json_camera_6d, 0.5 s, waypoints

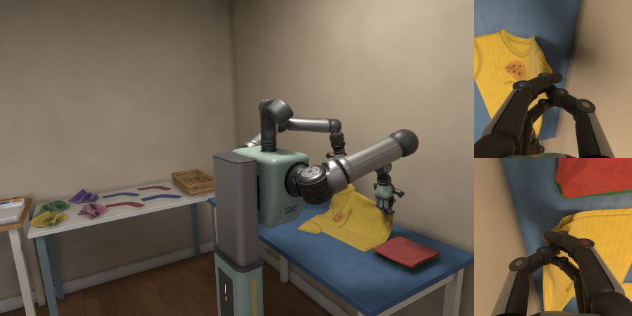R 718 250 1477, 26 91 32, -84 38 -40, 0, tips 0 0 141, 23 -4 141, 0 15 148, -23 -3 142. L 594 105 1735, 26 91 32, 83 -38 41, 0, tips 0 -2 140, 23 5 141, 0 -16 149, -23 4 142. Base. Camera 1559, -5 -98 -21
{"right": {"position": [0.718, 0.250, 1.477], "rotation": [0.482, 0.161, -0.861, -0.835, 0.381, -0.396], "gripper": 0.000, "thumb": [0.000, 0.000, 0.141], "index": [0.023, -0.004, 0.141], "middle": [0.000, 0.015, 0.148], "ring": [-0.023, -0.003, 0.142]}, "left": {"position": [0.594, 0.105, 1.735], "rotation": [-0.491, -0.163, 0.856, 0.833, -0.376, 0.406], "gripper": 0.000, "thumb": [0.000, -0.002, 0.140], "index": [0.023, 0.005, 0.141], "middle": [0.000, -0.016, 0.149], "ring": [-0.023, 0.004, 0.142]}, "base": [0.000, 0.000, 0.000]}

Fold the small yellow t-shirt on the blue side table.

{"right": {"position": [0.728, 0.181, 1.474], "rotation": [0.483, 0.167, -0.859, -0.796, 0.492, -0.352], "gripper": 0.000, "thumb": [0.000, 0.013, 0.133], "index": [0.023, -0.004, 0.141], "middle": [0.000, -0.005, 0.141], "ring": [-0.023, -0.004, 0.141]}, "left": {"position": [0.591, 0.036, 1.724], "rotation": [-0.492, -0.167, 0.855, 0.794, -0.488, 0.361], "gripper": 0.000, "thumb": [0.000, -0.014, 0.133], "index": [0.023, 0.005, 0.141], "middle": [0.000, 0.006, 0.140], "ring": [-0.023, 0.005, 0.141]}, "base": [0.000, 0.000, 0.000]}
